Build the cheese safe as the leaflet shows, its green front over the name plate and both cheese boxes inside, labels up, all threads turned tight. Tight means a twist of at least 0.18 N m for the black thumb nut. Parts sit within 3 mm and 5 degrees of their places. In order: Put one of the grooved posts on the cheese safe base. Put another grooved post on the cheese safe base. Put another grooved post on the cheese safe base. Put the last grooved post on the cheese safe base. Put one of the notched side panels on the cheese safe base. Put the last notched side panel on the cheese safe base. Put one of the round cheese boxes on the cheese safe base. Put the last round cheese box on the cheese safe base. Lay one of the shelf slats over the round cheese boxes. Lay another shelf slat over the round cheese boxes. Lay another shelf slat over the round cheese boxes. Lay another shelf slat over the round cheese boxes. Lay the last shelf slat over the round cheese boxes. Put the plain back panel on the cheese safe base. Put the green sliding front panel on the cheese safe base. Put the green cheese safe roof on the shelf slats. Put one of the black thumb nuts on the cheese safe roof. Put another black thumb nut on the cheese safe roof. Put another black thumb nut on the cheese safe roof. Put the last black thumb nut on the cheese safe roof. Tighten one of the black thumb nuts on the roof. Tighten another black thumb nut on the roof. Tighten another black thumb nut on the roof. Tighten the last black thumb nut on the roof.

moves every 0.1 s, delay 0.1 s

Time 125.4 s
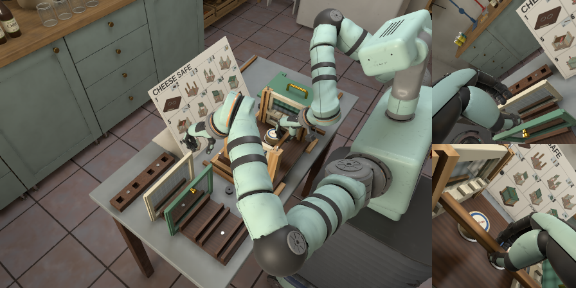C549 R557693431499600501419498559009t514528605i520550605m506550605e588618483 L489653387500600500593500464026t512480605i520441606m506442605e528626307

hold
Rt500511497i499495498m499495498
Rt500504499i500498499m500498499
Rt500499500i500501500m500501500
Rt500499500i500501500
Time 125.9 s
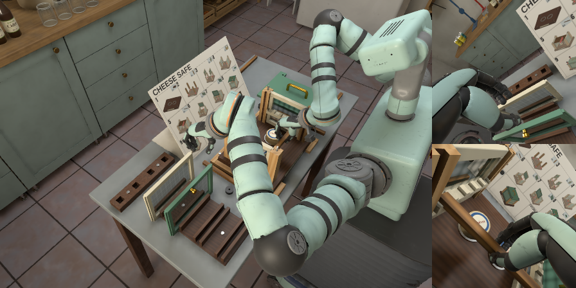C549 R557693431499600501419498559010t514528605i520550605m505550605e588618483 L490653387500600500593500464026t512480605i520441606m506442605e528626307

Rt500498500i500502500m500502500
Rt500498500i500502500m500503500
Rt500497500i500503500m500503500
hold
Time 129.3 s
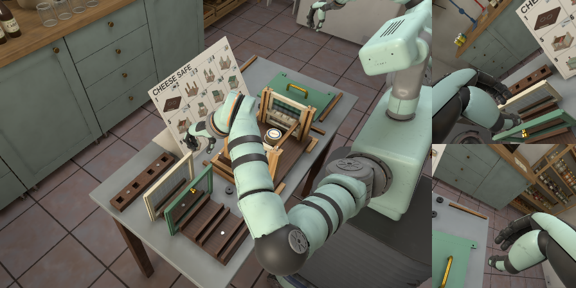C549 R588639517499600499459501591019t513524605i521555605m506555605e670612513 L490653387500600500593500464026t512480605i520441606m506442605e528626307

hold
hold
R501499500
R498500499499500502500
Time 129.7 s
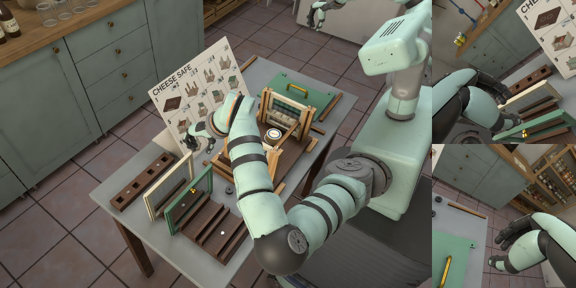C549 R588639517499600499459501591019t513524605i521555605m506555605e670612513 L490653387500600500593500464026t512480605i520441606m506442605e528626307

R495502497497501504500
R492503495495501507500
R489504493493501509500
R486505491490502512500e501503501
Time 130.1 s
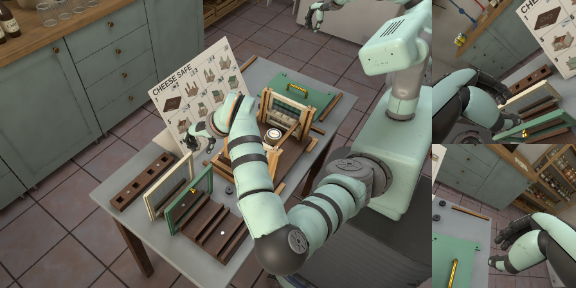C549 R586640516494600495460502592019t513524605i521555605m506555605e669613514 L490653387500600500593500464026t512480605i520441606m506442605e528626307

R483506488487503514500e501503501
R481505485484504516500e501504502
R479503482480505519500
R477501479475507521500
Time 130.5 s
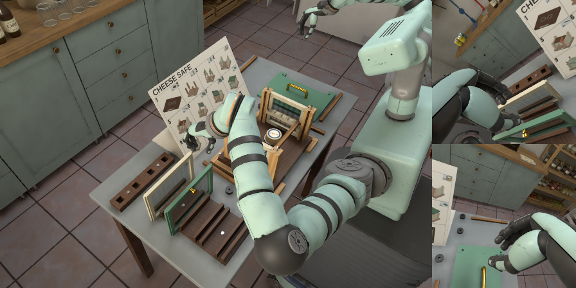C549 R577643511474594477463512592019t513524605i521555605m506555605e670614514 L490653387500600500593500464026t512480605i520441606m506442605e528626307

R476498477470509521500
R476493476464511522500
R477486475458513523500e505508502
R479479476452514522500e505506501
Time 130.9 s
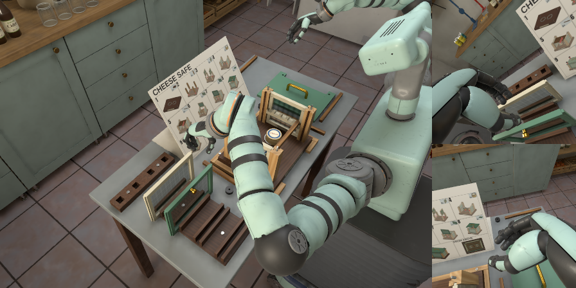C549 R565641500444563447467541585019t513524605i521555605m506555605e670618516 L490653387500600500593500464026t512480605i520441606m506442605e528626307

R482472480445515521500
R485466487439517520500
R488461497432517518500
R492458507425517516500
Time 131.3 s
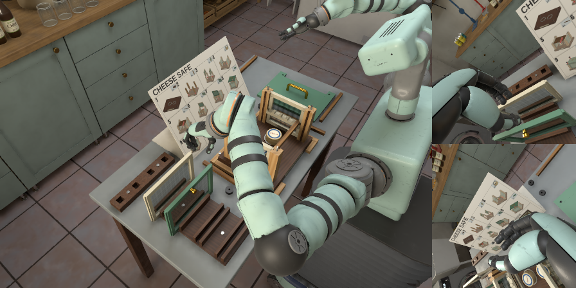C549 R556628491420493441463584540019t513524605i521555605m506555605e672621517 L490653387500600500593500464026t512480605i520441606m506442605e528626307

R495459519421516515500
R499464528420514514500
R501473534423513512500
R502483534429511509500
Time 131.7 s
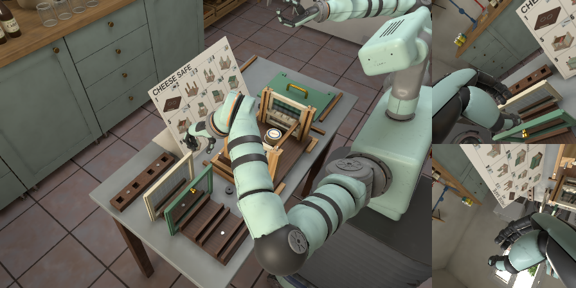C549 R553609501420440508445568451019t513524605i521555605m506555605e674624517 L490653387500600500593500464026t512480605i520441606m506442605e528626307

R502491529435509506500
R501497521441508504500
R500502513446507502500
R500507509449506499500
